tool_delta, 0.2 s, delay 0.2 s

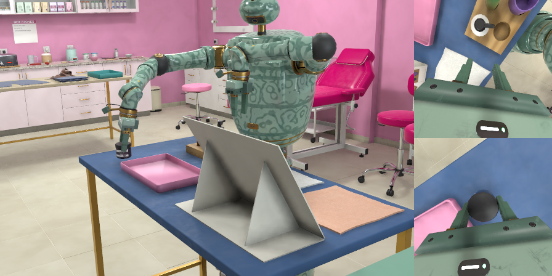R -344 461 1745, -21 98 -6, -29 -1 96, 59. L 109 325 1681, -4 100 5, 68 -1 74, 45. Base. Camera 527, -1 24 97, 100 3 0

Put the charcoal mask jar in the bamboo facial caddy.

R441498424499500505490 L432495496500497500500 B500500500
